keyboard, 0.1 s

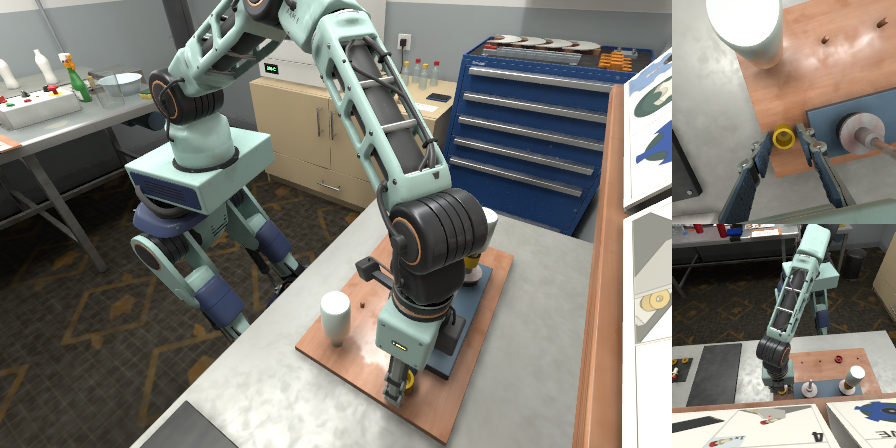R 87 479 234, 0 100 0, 55 0 83, 43. Camera 517, -1 63 78, 100 2 0

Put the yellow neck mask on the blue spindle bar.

> x16
